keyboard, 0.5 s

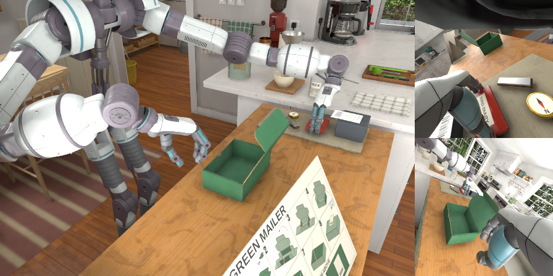R -65 523 748, 19 98 4, 94 -19 28, 30, tips 21 33 153, 30 83 154, 6 84 154. L 473 686 1239, -2 100 -2, 48 3 88, 119, tips 22 15 151, 30 -128 154, 6 -130 154. Base. Camera 725, -1 52 85, 100 2 0

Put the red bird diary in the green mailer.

R> x1 L> a15 r100 s5 x12 thumb 0 -5 1 index -1 5 0 middle 0 1 0
